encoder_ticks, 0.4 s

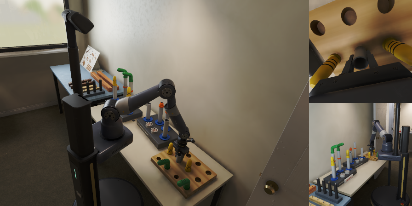R joints 52 66 83 0 31 -38, 349 -367 69, 0 0 -100, -24 -97 0, 37. Torso joints 585. Base. Camera -616 -822 1085, 70 52 -49, 63 -77 8
2637,2797,2994,2047,2404,1621,37,585,0,0,2048

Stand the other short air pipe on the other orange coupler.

2635,2733,3017,2049,2445,1621,27,585,0,0,2048
